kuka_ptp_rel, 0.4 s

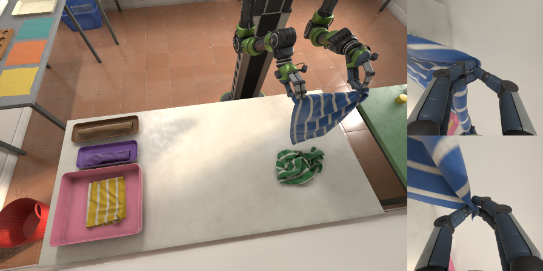R joints -10 3 132 -3 -89 3, 618 -134 464, 99 10 -7, 7 1 100, 0, tips 0 -6 145, 12 2 148, -12 3 147. L joints -19 -4 128 134 25 35, 614 121 465, 91 1 -41, 41 -4 91, 0, tips 0 5 142, 12 -7 146, -12 -3 144. Torso joints 766. Base. Camera 1014 -549 1057, -44 5 -90, 15 99 -1

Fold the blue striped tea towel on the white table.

R: PTP_REL {A1 -0.65, A2 0.23, A3 -0.14, A4 -0.74, A5 -0.24, A6 0.18}
L: PTP_REL {A1 0.51, A2 -0.22, A3 0.16, A4 0.74, A5 -0.27, A6 -0.27}
SET_base({forward 1.0, left -72.7, turn_left -0.01})
